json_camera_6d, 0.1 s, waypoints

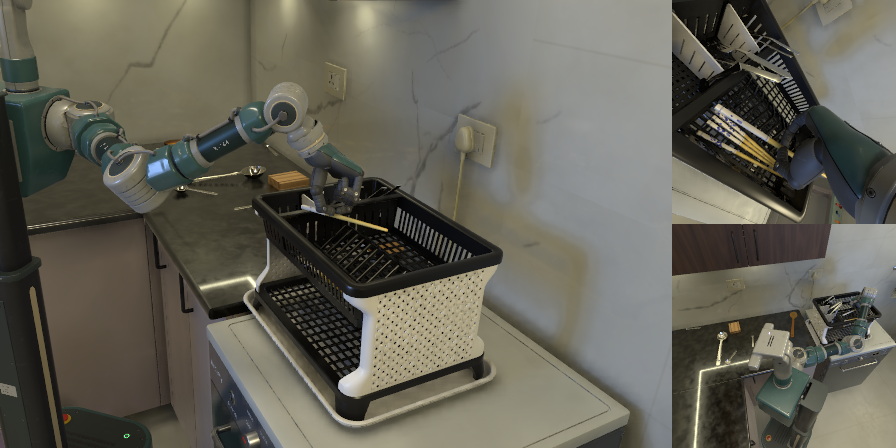R 3 -12 1150, 4 100 8, 84 -7 54, 0, tips 18 36 107, 19 54 108, 7 45 64, -10 43 56, -22 42 51. Base. Camera 761, 4 -91 -41
{"arm": {"position": [0.003, -0.012, 1.150], "rotation": [-0.541, -0.048, 0.840, 0.840, -0.073, 0.537], "gripper": 0.000, "thumb": [0.018, 0.036, 0.107], "index": [0.019, 0.054, 0.108], "middle": [0.007, 0.045, 0.064], "ring": [-0.010, 0.043, 0.056], "little": [-0.022, 0.042, 0.051]}, "base": [0.000, 0.000, 0.000]}

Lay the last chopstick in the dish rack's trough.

{"arm": {"position": [0.008, 0.050, 1.155], "rotation": [-0.513, -0.047, 0.857, 0.858, -0.061, 0.510], "gripper": 0.000, "thumb": [0.019, 0.041, 0.104], "index": [0.020, 0.049, 0.105], "middle": [0.007, 0.045, 0.064], "ring": [-0.010, 0.043, 0.056], "little": [-0.021, 0.041, 0.051]}, "base": [0.000, 0.000, -0.001]}
